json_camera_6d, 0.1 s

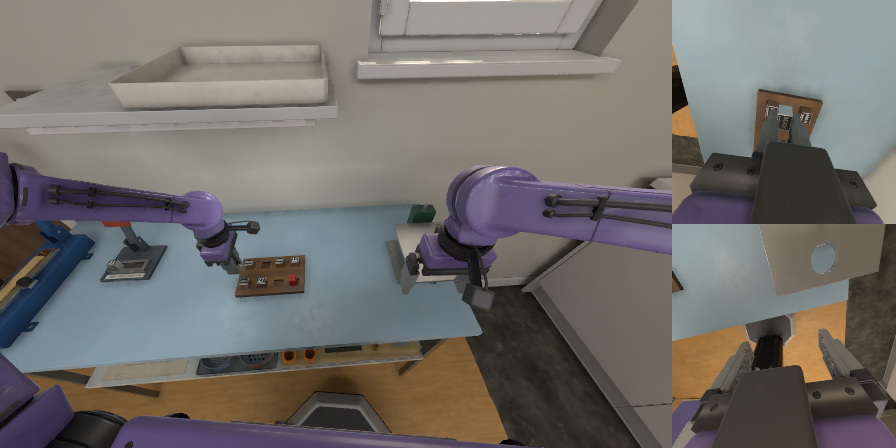R 182 113 419, 0 68 73, 100 -2 2, 94. L -277 114 609, 1 68 74, -7 -73 68, 19. Base. Camera 612, 0 -68 -74
{"right": {"position": [0.182, 0.113, 0.419], "rotation": [-0.023, -0.733, 0.680, 1.000, -0.016, 0.017], "gripper": 0.094}, "left": {"position": [-0.277, 0.114, 0.609], "rotation": [-0.997, 0.058, -0.040, -0.070, -0.734, 0.676], "gripper": 0.019}, "base": [0.000, 0.000, 0.000]}

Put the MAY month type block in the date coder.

{"right": {"position": [0.182, 0.113, 0.419], "rotation": [-0.023, -0.733, 0.679, 1.000, -0.016, 0.016], "gripper": 0.094}, "left": {"position": [-0.355, 0.109, 0.615], "rotation": [-0.998, 0.052, -0.047, -0.070, -0.733, 0.676], "gripper": 0.000}, "base": [0.000, 0.000, 0.000]}
